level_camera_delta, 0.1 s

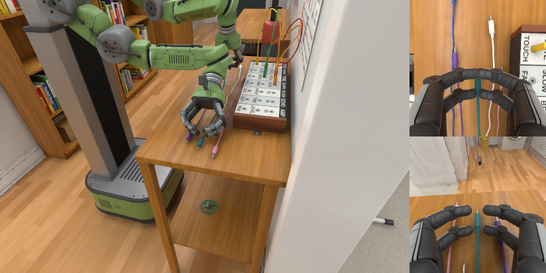R -30 391 511, -23 53 -82, -96 3 29, 15, tips 19 -16 131, 18 16 131, -18 16 130, -18 -16 130. L 85 361 932, 10 94 33, 96 0 -27, 0, tips 19 4 131, 18 -5 131, -18 -9 131, -18 10 131. Base. Camera 1183, -3 61 79, 100 4 0

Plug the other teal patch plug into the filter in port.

R506506498499500498499t500500500i500500500m500500500r500500500 Lt500481484i500528475m500528478r500472477 B500500500
